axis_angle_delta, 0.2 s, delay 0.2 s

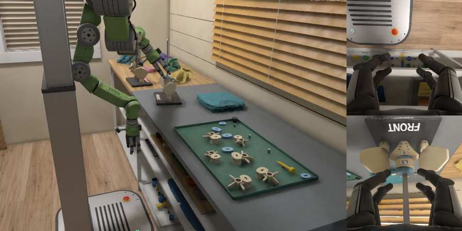R 433 306 911, 59 -11 -80, 20 98 1, 56, tips 18 -36 147, 18 36 147, -18 36 147, -18 -35 147. L 208 190 532, 0 0 -100, 0 100 0, 59, tips 18 38 146, 18 -38 147, -18 -38 147, -18 38 147. Base. Camera -92 -1198 1320, 33 86 -39, 94 -35 2

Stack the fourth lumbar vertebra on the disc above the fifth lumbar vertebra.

right position: -7.3 0.8 3.9; rotation: -0.88 -0.15 -0.46 0.1; gripper: 6.2; thumb: 0.0 -0.4 0.0; index: 0.0 0.3 0.0; middle: 0.0 0.4 0.0; ring: 0.0 -0.4 0.0
left position: 0.0 0.0 0.0; gripper: 6.0; thumb: 0.0 0.0 0.0; index: 0.0 -0.1 0.0; middle: 0.0 0.0 0.0; ring: 0.0 0.0 0.0
base: 0.0 0.0 0.0
